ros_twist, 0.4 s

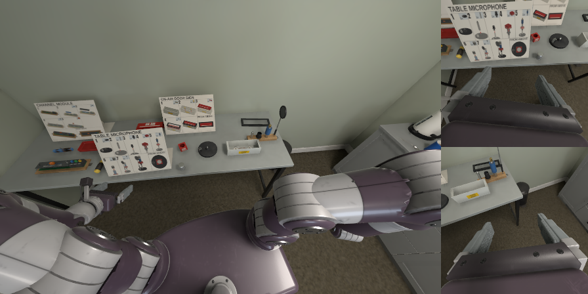R 139 -460 313, 67 -38 -64, -41 -90 10, 94. L 362 336 327, 75 -16 -65, -32 -94 -14, 94. Base. Camera 7 -17 920, 60 -17 -79, -27 -96 0

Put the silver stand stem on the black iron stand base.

right_twist: {linear: {x: 0.005, y: 0.000, z: 0.000}, angular: {x: 0.00, y: 0.00, z: 0.00}}
right_gripper: {position: 0.094}
left_twist: {linear: {x: 0.005, y: -0.001, z: -0.001}, angular: {x: 0.00, y: 0.00, z: 0.00}}
left_gripper: {position: 0.094}
cmd_vel: {linear: {x: 0.141, y: -0.099}, angular: {z: -0.266}}
